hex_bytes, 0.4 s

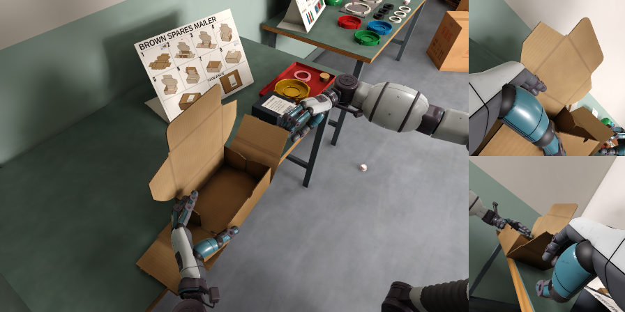R 186 697 737, -61 69 -40, -58 -73 -37, 40, tips 21 28 153, 30 88 154, 6 88 154. L -57 683 425, 53 14 84, 79 29 -55, 119, tips 22 10 151, 30 -128 154, 6 -131 155. Base. Camera 1540, 0 74 68, 100 0 0

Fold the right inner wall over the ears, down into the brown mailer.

7F5933906800800800A928008008008008008008008008007D680E8058008008001EC7E97F880A80080080080880F801800800800
